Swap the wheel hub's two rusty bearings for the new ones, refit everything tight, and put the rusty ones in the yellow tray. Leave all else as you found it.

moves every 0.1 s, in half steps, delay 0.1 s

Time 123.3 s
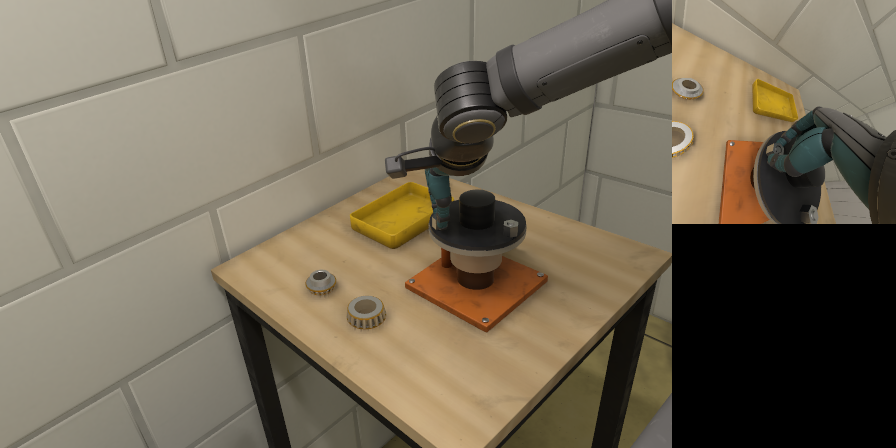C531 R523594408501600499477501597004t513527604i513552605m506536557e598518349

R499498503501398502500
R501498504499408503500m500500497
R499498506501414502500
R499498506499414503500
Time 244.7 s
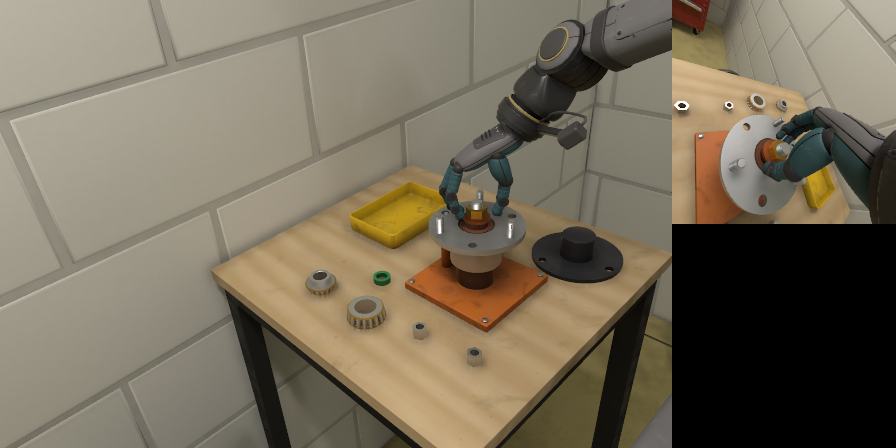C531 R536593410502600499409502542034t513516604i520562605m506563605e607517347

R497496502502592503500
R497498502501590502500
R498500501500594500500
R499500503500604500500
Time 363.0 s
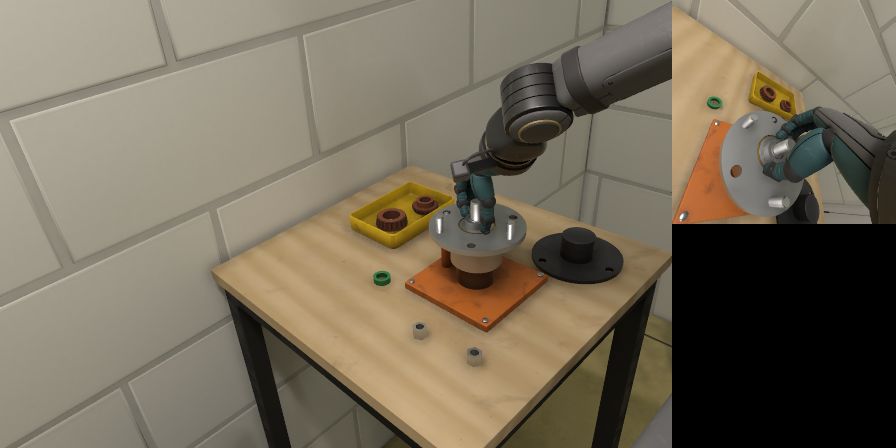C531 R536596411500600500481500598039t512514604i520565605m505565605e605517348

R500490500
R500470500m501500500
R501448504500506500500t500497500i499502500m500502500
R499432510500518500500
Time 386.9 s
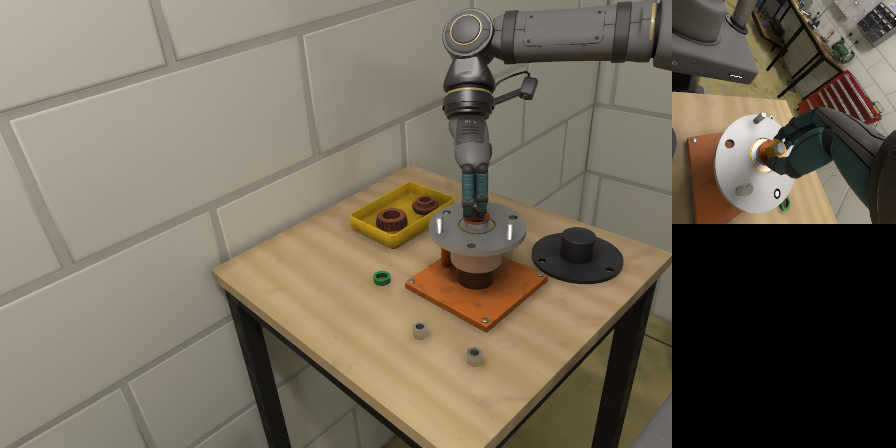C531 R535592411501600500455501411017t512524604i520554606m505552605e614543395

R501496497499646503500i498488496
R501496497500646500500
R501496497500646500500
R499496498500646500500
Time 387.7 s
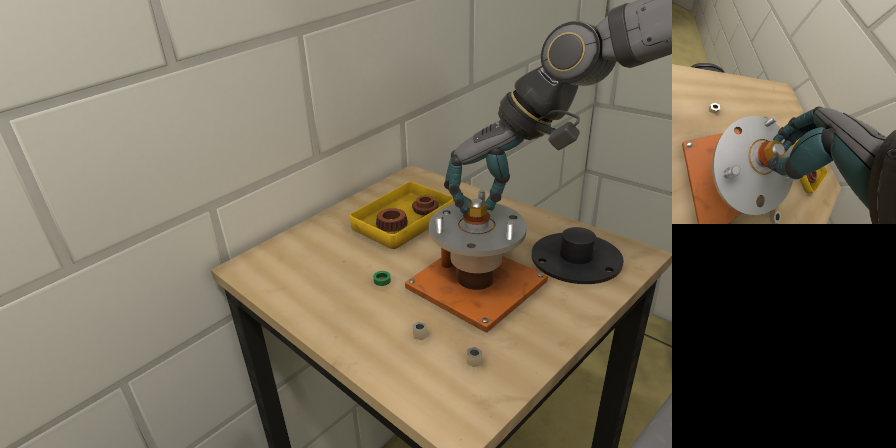C531 R536591411500600500412500548017t510524604i520553605m505552605e615518351

R498502497500592500500t506520493m500492497
R498502497500596500500
R496502498500610500500
R496502498502620499500
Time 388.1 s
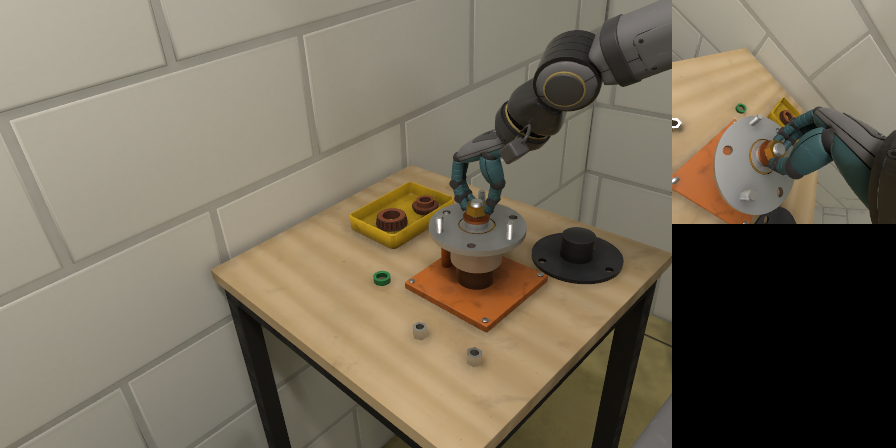C531 R536592411500600499457501590016t510524604i520554605m505553605e610517346

R494502499503596501500
R494502499503558501500
hold
Rt507520493i498488496
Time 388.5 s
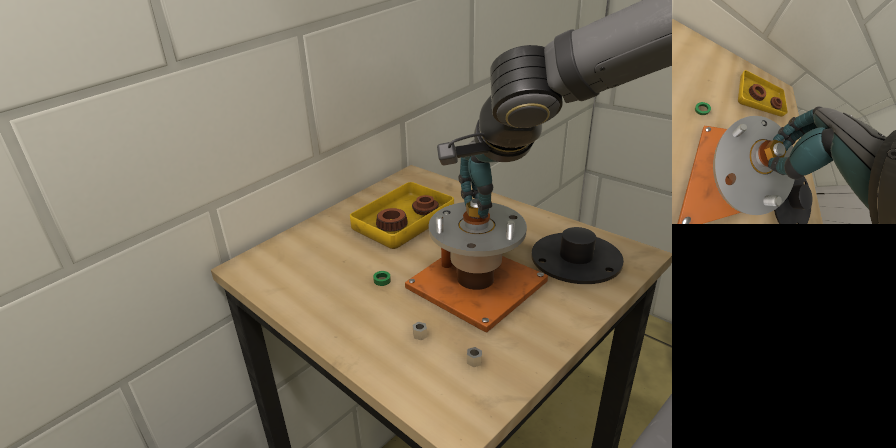C531 R536592411500600500499500600016t510524604i520554605m505552605e603518347

hold
hold
R498500501500500500500
hold
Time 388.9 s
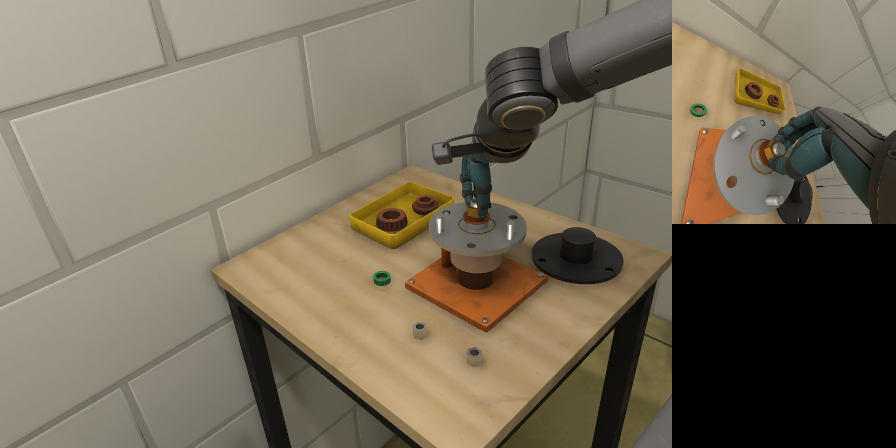C531 R536592411500600500499500600016t511524604i521553605m505552605e602518347

hold
hold
R498500501
hold
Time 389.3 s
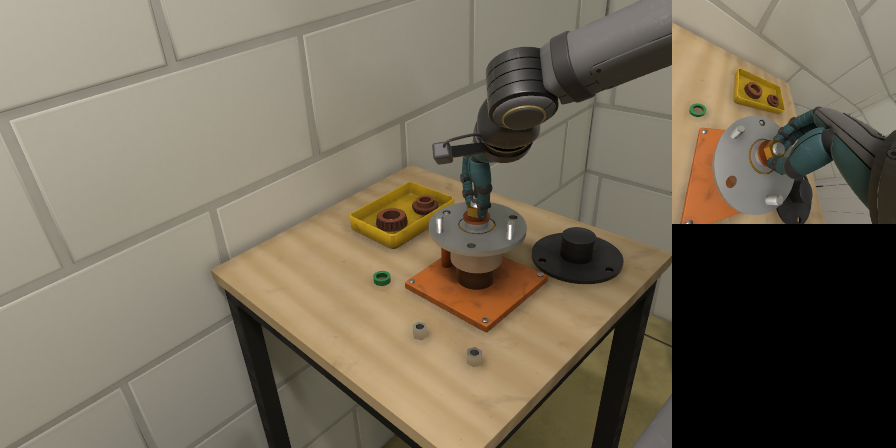C531 R536592411500600501500499600016t512524604i521554605m505552605e603518347

hold
R498500501
Rt505515495i498491497m500494498
R496500501t501505499i499497499m500498499
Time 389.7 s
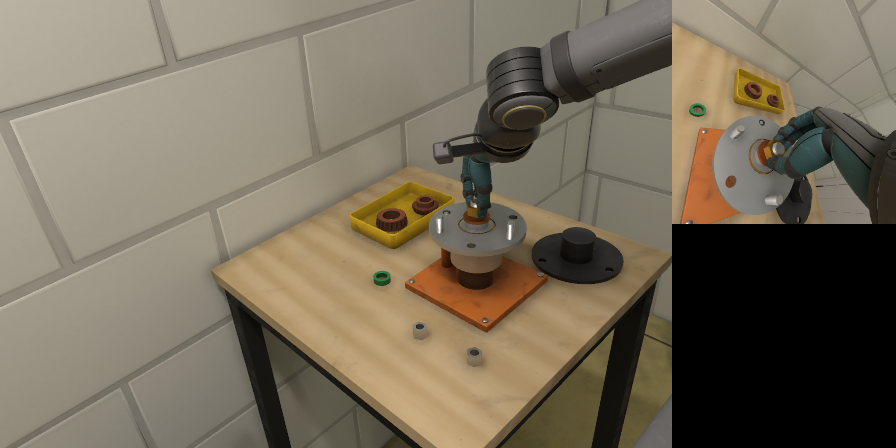C531 R537592411500600501499499600017t512523604i521554605m505552605e603518347

R493502500499490498500t500499500i500501500m500501500
R492502498499452498500i500501500m500502500
R494502499499410498500t500499500i500502500m500502500
R497500499500388500500t500498500i500502500m500502500
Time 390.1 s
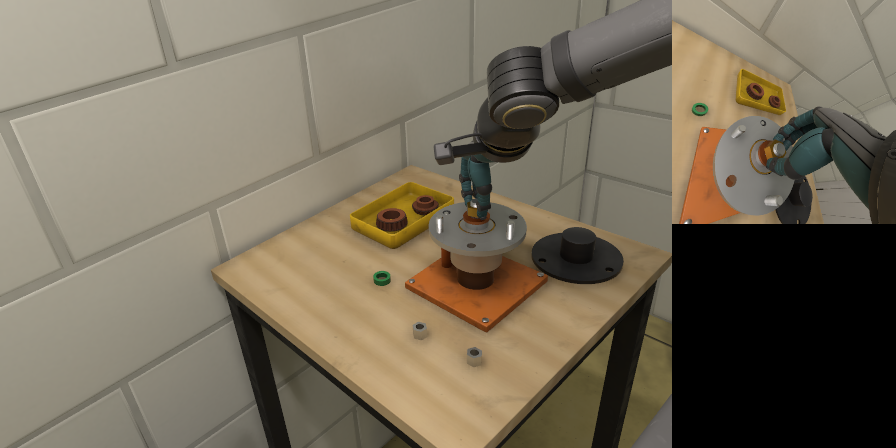C531 R536592411500600500487500599021t512521604i521555606m505554605e606517346

R498498501501388502500t500495500i500506500m500506500
R498498501501400502500t501494500i500507500m500509500
R498498501501406502500t501496500m500508499
R499500503500406500500i499503500m500504500e518504538
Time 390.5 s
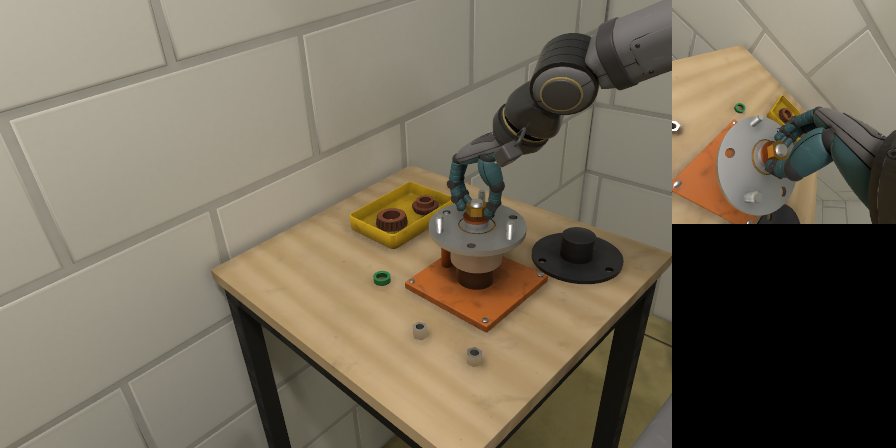C531 R536592410500600500431501573032t512517604i521561606m505562605e612518347

R499500503500404500500m500501500
R499500503500414500500m500499500
R499500503501430502500
R501500502498444501500
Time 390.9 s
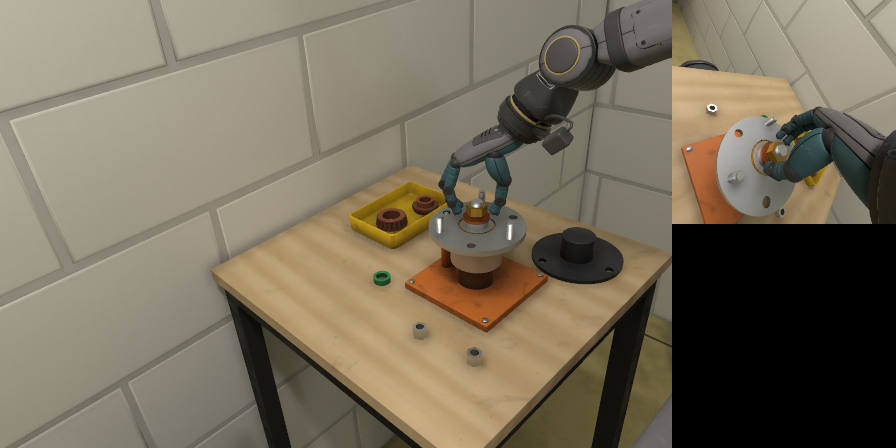C531 R536592410501600500404501529035t513516604i520563606m505564605e612518353

R503500501498450501500m500499500e394498467
R501496502501452502500
R498494504504450502500e370514464
R497496502501430502500
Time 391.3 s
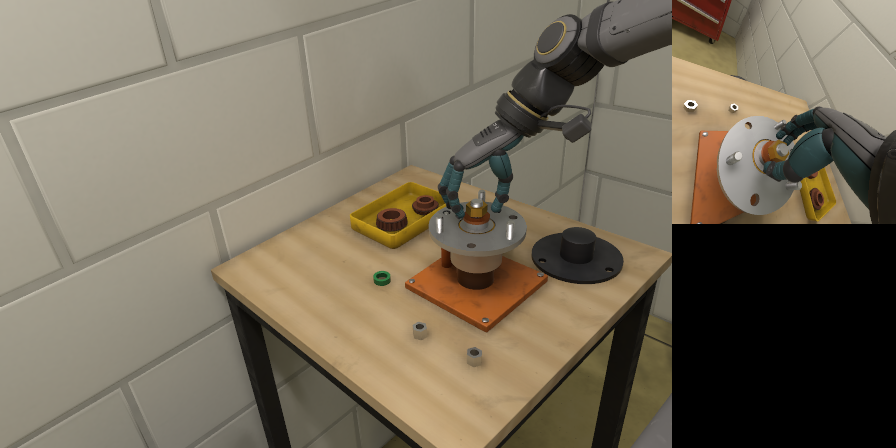C531 R536592410501600500400501500034t513516604i520563606m505563605e595519348

R499502503500400500500
R499504503498376501500e385558565
R501504502498362501500
R500502500496358501500
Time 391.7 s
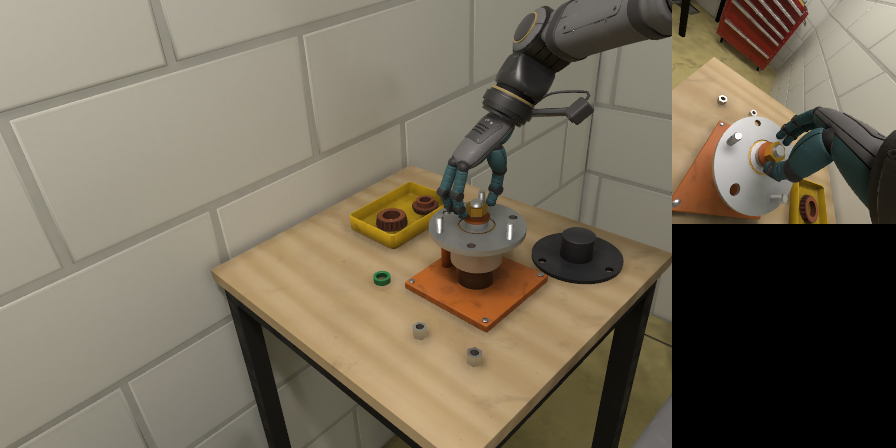C531 R535592411500600501421501439034t513516604i520563606m505563605e576527356

R502502499497356499500e453556577
R502502499497356499500e477544573
R503500501497358499500i500498500e496532565
R501496502498390501500t500506500i500493500m500494500
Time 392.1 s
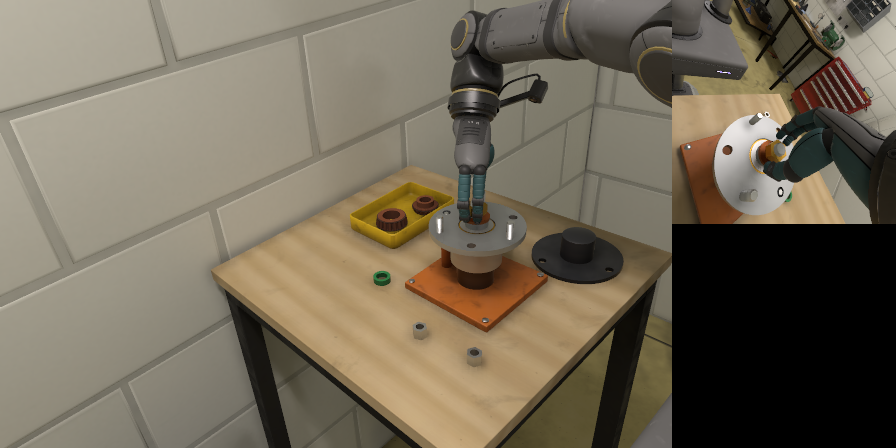C531 R536592410501600500493500400034t513516604i520563606m505563605e570535368

R499496503498434501500t500511500i500488500m500489500e506510527
Rt500511500i500494500m500489500
R500498500500494500500t500503500i500494499m500495500
R500500500500532500500m500500499e528486506
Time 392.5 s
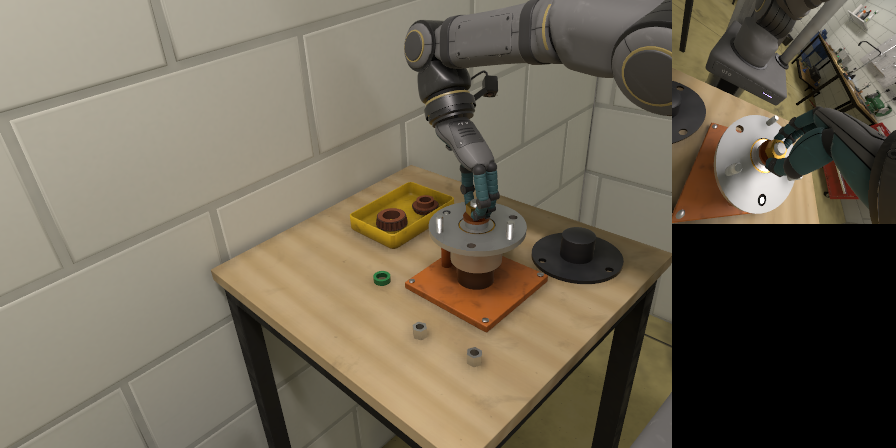C531 R536592411500600499521499402021t513522605i520556606m505554606e570536372

R500500500502578499500t501509497i499492498m500497498
R501500502501620502500t502518495i498490497m500493497
R500498500500638500500t502515496i498491498m500494498
R500498500500644500500
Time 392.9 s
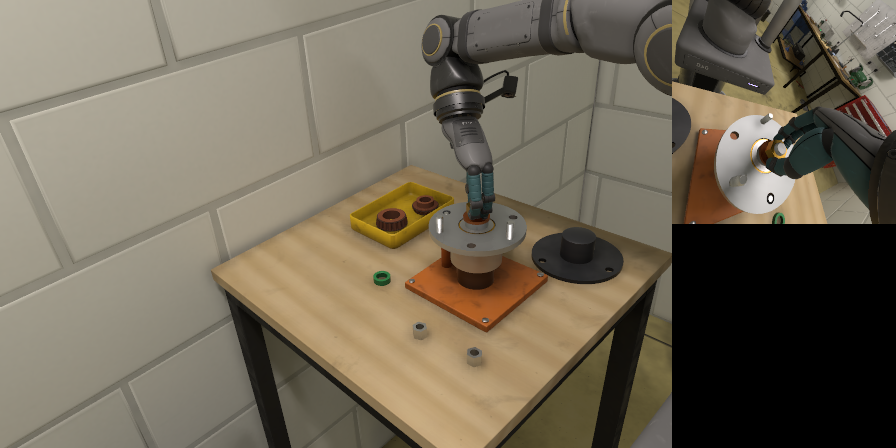C531 R536592411500600500468501405019t512522604i520554606m505553605e579530370

R500498500500644500500t502516495i499490497m500494498
R500498500500646500500t502519494m499493497
R500498500498646501500t503521493i498489496
R500500500498644501500m499492497
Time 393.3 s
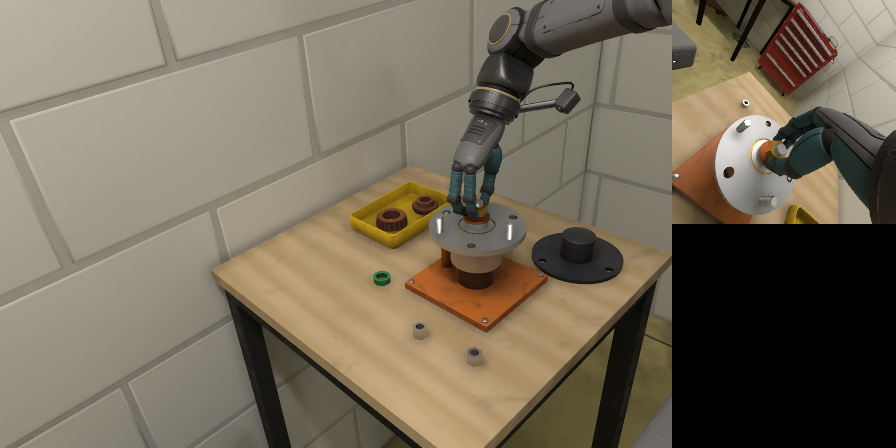C531 R536592411501600500408501461018t512522604i521553605m505553605e592521358

R500500500500644500500
R500500500502636499500i498490497
R500500500503624501500
R498498501503608501500
